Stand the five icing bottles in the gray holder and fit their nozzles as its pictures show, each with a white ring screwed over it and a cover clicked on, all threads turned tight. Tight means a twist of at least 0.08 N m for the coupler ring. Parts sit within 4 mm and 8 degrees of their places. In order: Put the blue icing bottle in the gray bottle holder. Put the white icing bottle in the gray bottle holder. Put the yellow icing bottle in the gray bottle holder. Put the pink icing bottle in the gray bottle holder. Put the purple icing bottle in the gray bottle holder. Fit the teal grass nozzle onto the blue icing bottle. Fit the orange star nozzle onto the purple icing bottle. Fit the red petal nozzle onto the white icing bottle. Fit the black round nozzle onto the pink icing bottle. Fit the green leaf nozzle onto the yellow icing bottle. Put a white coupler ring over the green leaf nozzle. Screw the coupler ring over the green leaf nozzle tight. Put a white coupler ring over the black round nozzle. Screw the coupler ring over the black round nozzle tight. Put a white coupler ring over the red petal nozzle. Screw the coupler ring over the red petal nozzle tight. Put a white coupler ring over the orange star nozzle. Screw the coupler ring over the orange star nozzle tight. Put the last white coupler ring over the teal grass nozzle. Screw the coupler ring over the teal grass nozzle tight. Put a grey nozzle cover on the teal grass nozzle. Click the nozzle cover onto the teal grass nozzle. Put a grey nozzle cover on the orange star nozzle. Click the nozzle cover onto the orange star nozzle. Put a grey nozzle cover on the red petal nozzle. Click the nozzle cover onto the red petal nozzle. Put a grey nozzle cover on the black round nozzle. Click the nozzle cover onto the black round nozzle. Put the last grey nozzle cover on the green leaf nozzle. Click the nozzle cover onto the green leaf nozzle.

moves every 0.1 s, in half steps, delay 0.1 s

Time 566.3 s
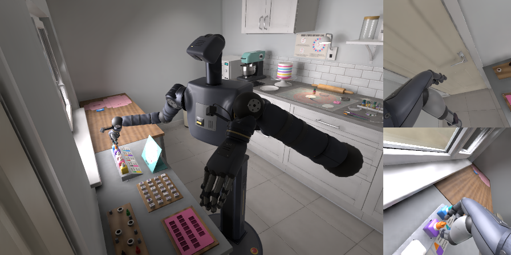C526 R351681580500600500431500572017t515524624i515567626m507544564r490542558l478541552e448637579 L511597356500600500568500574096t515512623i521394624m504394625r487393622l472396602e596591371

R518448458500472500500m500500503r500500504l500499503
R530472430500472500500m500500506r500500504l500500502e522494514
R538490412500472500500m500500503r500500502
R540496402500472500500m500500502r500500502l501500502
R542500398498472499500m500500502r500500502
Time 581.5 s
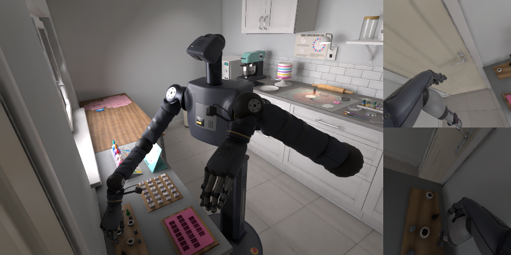C526 R412694398500600501495501400021t515522624i515572625m506543574r490540566l478539560e424647503 L511597355500600500568500574096t515512623i521394624m504394625r487393622l472396602e596591371

R509524469498480499500
R502516490498490499500
hold
R499500502
hold
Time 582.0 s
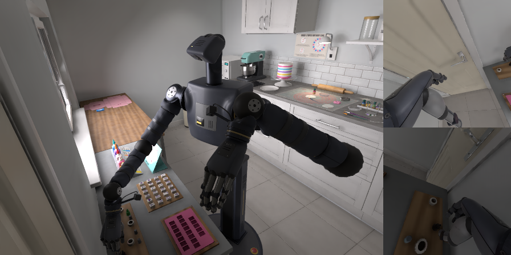C526 R414698392500600500507500400021t515522624i515572625m506543574r490540566l478539560e426644493 L511597356500600500568500574096t515512623i521394624m504394625r487393622l472396602e596591371

R500504500t500503500i500496500
R500520500t500504500i500495500
R502538501i500495500
R501546503t500503501i500495500
R500542500t499503501i500495500
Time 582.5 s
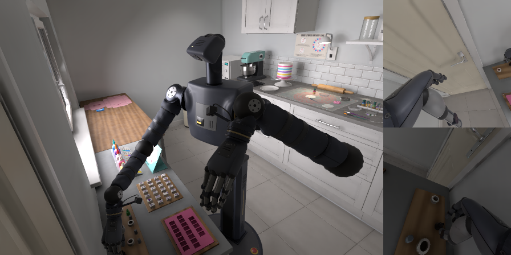C526 R414703392500600500507500400015t516526624i515568626m506543574r490540566l478539560e427645493 L511597356500600500568500574096t515512623i521394624m504394625r487393622l472396602e596591371

R500532500t499504500i500494500
R500520500t499506500i500494500
R500508500t500506500i500494500
Rt500505500i500494500
R500500500t501502499i501497499
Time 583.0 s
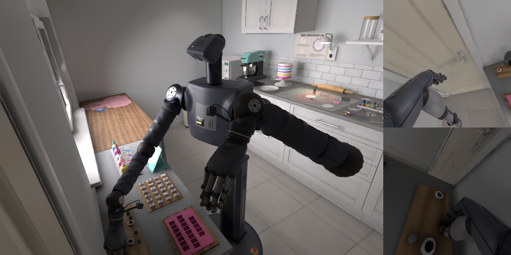C526 R414710392500600500507500400006t515531625i515561626m506543574r490540566l478539560e429646491 L511597356500600500568500574096t515512623i521394624m504394625r487393622l472396602e596591371

Rt501507497i501493497m500500499r500500499l501500499
Rt501511496i502489495m500500497r500500497l501500497
Rt501512496i502489496
R500494500m500500497r500500497
R500488500m500500497r500500497l501501497
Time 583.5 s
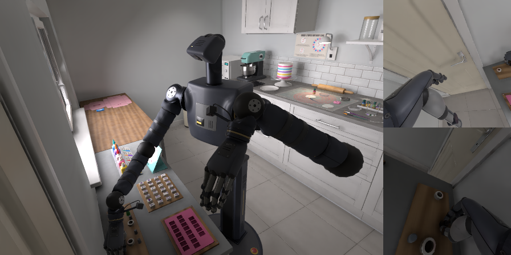C526 R414710392500600500507500400004t515532624i516559625m506543572r490540563l479539557e429646491 L511597355500600500568500574096t515512623i521394624m504394625r487393622l472396602e596591371

R500482500t501511497m500500497
R499480502m500500497r500500497
R499486502m500500497r500500497l500500498
hold
R500498500m500500497r500501497l500500498
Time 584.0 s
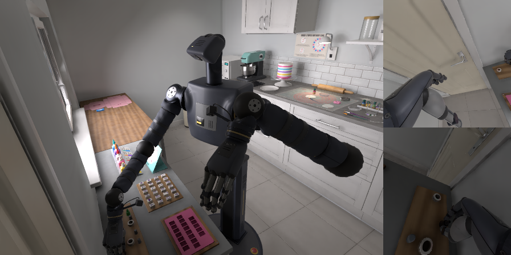C526 R414706392500600500507500400004t515532624i516559625m506544567r490540559l479540554e428646492 L511597356500600500568500574096t515512623i521394624m504394625r487393622l472396602e596591371

hold
Rm500500497l500501499
hold
R500492500502504501500m500501498r499501499l500501499
R499478502500512500500
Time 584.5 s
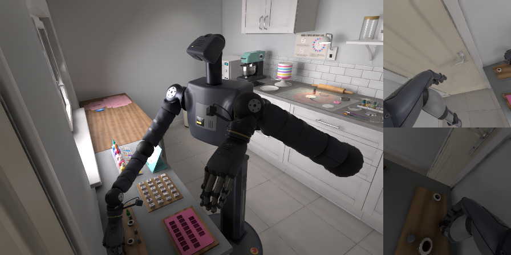C526 R414705392500600500507500400004t515532624i516559625m507544563r490541557l479541552e428646492 L511597356500600500568500574096t515512623i521394624m504394625r487393622l472396602e596591371

R495466515500522500500
R490462539500532500500r500502499l500501500
R482464562500536500500
R476474581500538500500
R473482591500538500500
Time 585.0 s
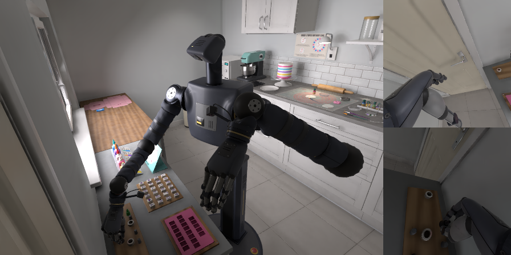C526 R411696402500600500480500402005t515532624i516559625m507545563r490543556l478542551e427649503 L511597355500600500568500574096t515512623i521394624m504394625r487393622l472396602e596591371

R473486593500536500500
R473486593501536498500
R472488595503536499500
R472488595502538501500
R472486595500538500500
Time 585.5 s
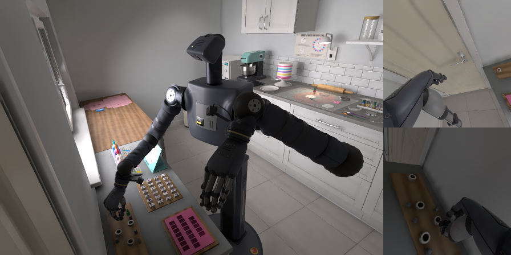C526 R403692428500600500447500415005t515532624i516559625m507545563r490543556l478542551e428652526 L511597355500600500568500574096t515512623i521394624m504394625r487393622l472396602e596591371

R474486595501536498500
R474488594503536499500e509488569
R473488593502536501500e511484566
R473488593502536501500e513484565
R473488593502538501500
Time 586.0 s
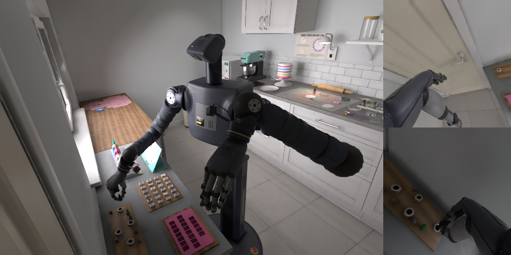C526 R396688455500600500421500439005t515532624i516559625m507545563r490543556l478542551e432650547 L511597356500600500568500574096t515512623i521394624m504394625r487393622l472396602e596591371

R473486593500538500500t502511497
R472486595501536498500
R472488595503536499500
R473488593502538501500
R473486593500538500500
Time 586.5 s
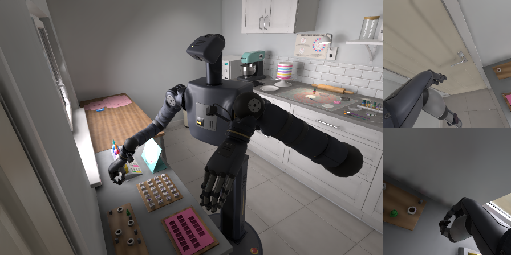C526 R389685478500600500405500467005t515532624i516559625m507545563r490543556l478542551e437644564 L511597356500600500568500574096t515512623i521394624m504394625r487393622l472396602e596591371

R473486593500536500500
R473486593502536501500e524478541
R472488595503538499500
R472488595503538499500
R473488593502536501500
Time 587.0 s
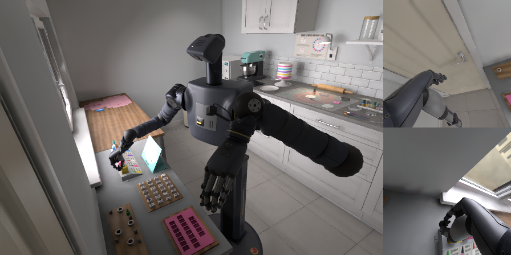C526 R380680507500600500400500507005t515532624i516559625m507545563r490543556l478542551e444639575 L511597356500600500568500574096t515512623i521394624m504394625r487393622l472396602e596591371

R473486593500536500500
R474486594500538500500e523492517
R472486595502538501500
R472490588502536501500
R478496580503536499500
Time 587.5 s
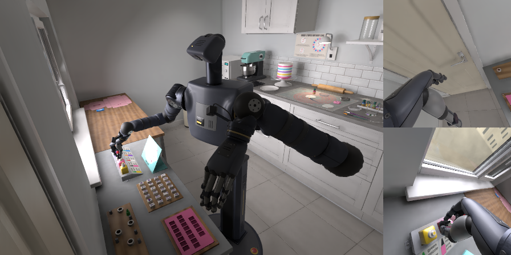C526 R373677531500600499408500538005t515532624i516559625m507545563r490543556l478542551e452637581 L511597356500600500568500574096t515512623i521394624m504394625r487393622l472396602e596591372

R482504562502532501500
R487514540500526500500
R493514521500516500500e495504496
R498506506502506501500
hold
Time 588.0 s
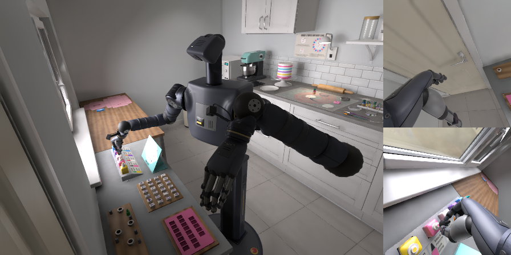C526 R369679546500600500421500561005t515532624i516559625m507545563r490543556l478542551e453639580 L511597356500600500568500574096t515512623i521394624m504394625r487393622l472396602e596591371

R501500498
R501500498500500500500
R500506500
R497518501
R497526501
R499526502
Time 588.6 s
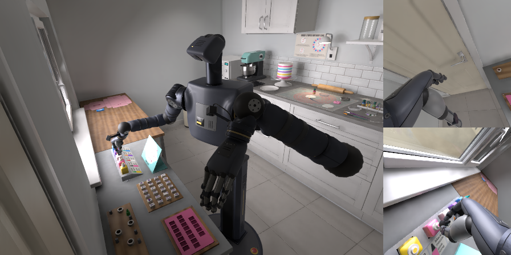C526 R369680546500600500421500561005t515532624i516559625m507545563r490543556l478542551e453639579 L511597356500600500568500574096t515512623i521394624m504394625r487393622l472396602e596591371

R500522500
R500520500
R500516500
R500512500
R500508500
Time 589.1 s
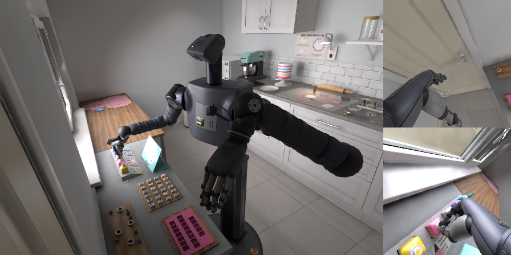C526 R369687546500600500421500561005t515532624i516559625m507545563r490543556l478542551e454641578 L511597356500600500568500574096t515512623i521394624m504394625r487393622l472396602e596591371

hold
hold
hold
hold
R500502500500502500500t502510497i501491497
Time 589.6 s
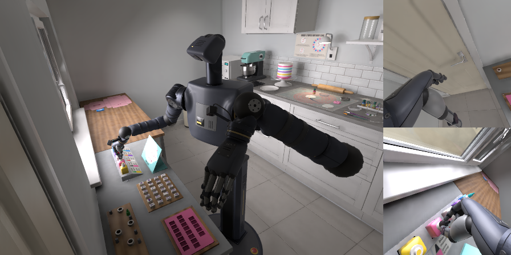C526 R369687546500600500421500561005t515532624i516559625m507545563r490543556l478542551e454641578 L511597356500600500568500574096t515512623i521394624m504394625r487393622l472396602e596591371

Rt501505499i500496499
R500500500t500499500i500501500
R500496500500498500500t500498500i500502500
R500482500500490500500t500497500i500503500
R500464500500482500500t500496500i500504500e500474524
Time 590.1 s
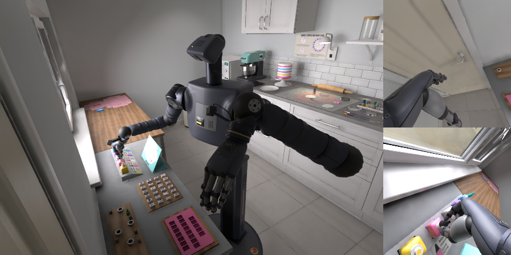C526 R369687546500600500421500561008t515530624i516561625m507545563r490543556l478542551e454641578 L511597356500600500568500574096t515512623i521394624m504394625r487393622l472396602e596591371

R501444498500472500500t500492500i500509500m500500502r500499502l500499501
R505436489500464500500i500509500m500499507r500498506l500500503
R513454464500464500500i499506500m500499509r500498504l500499504
R521478437500464500500i499503500m500499507r500497504l501497504
R528500416500462500500m500500505r500498504l501498505e488490502
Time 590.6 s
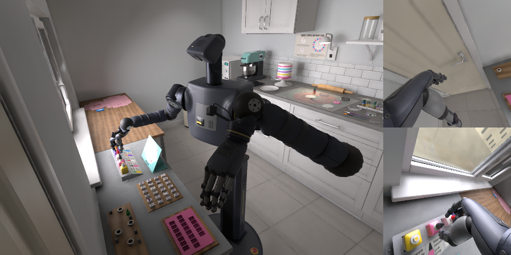C526 R370674542500600500408500538020t515522624i516571625m507544569r490541560l478541554e455634585 L511597356500600500568500574096t515512623i521394624m504394625r487393622l472396602e596591371

R533514403500462500500e482494496
R537520400500464500500e476502490
R537522400498464499500r500500502l500500502e471506485
R535522400498464499500m500500501
R535522400498462499500r500501501
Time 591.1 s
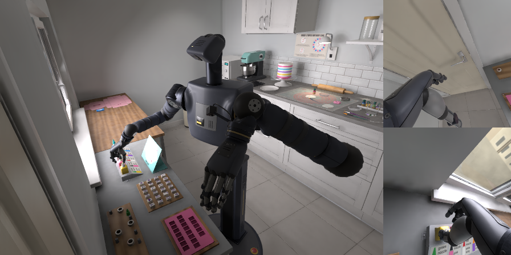C526 R379678516500600501400500503021t515522624i515572625m507543573r490539564l479539559e449633583 L511597356500600500568500574096t515512623i521394624m504394625r487393622l472396602e596591371

R534522401498462499500r500501501
R534524401498464499500
R535524400500464500500
R535524400500462500500
R537522400498462499500
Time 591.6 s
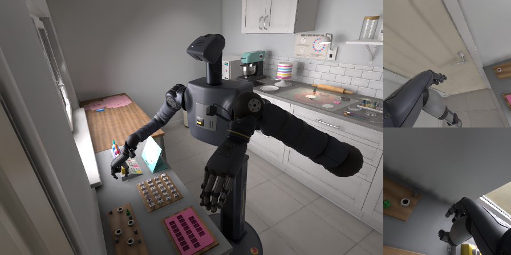C526 R390685485500600501406500465021t515522624i515572625m507543574r490540566l478539560e440639572 L511597356500600500568500574096t515512623i521394624m504394625r487393622l472396602e596591371

R536524402498464499500
R534524401498464499500
R534524401498464499500
R533526410498462499500
R528528421498464499500
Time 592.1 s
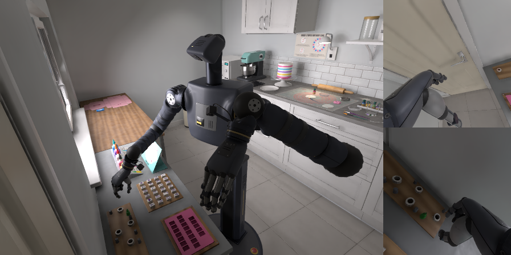C526 R400692458500600501425500434021t515522624i515572625m507543574r490540566l478539560e434648555 L511597356500600500568500574096t515512623i521394624m504394625r487393622l472396602e596591371

R519528445498472499500
R510526472498480499500
R504516491500490500500
hold
hold
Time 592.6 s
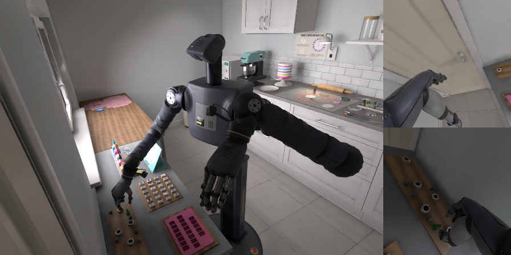C526 R404698447500600501439500421021t515522624i515572625m507543574r490540566l478539560e432651546 L511597356500600500568500574096t515512623i521394624m504394625r487393622l472396602e596591371

R500500500498500499500
R500500500
R499500502500500500500
hold
hold
R502522501t500504500i500495500
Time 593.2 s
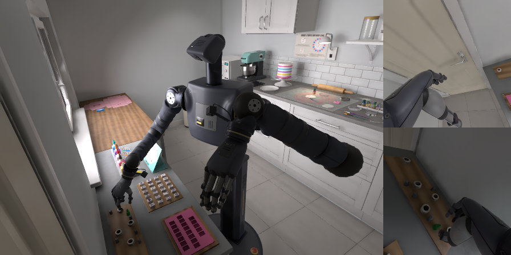C526 R403698448500600500439500421021t515522624i515572625m507543574r490540566l478539560e432650547 L511597356500600500568500574096t515512623i521394624m504394625r487393622l472396602e596591371

R502542501
R502546501t500504500i500495500
R500540500t500504500i500495500
R500530500i500495500
R500520500t499503500i500495500
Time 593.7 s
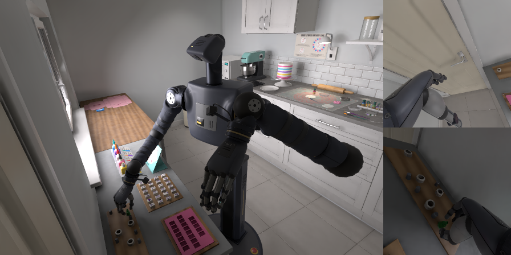C526 R404708448500600500439500421013t516527624i515566625m507543574r490540566l478539560e435652546 L511597356500600500568500574096t515512623i521394624m504394625r487393622l472396602e596591371

R500510500t499504500i500495500
Ri501495500
Rt500504500i501495500
Rt501500500i500498500
Rt501505499i501495498m500500499r500500499l501500499
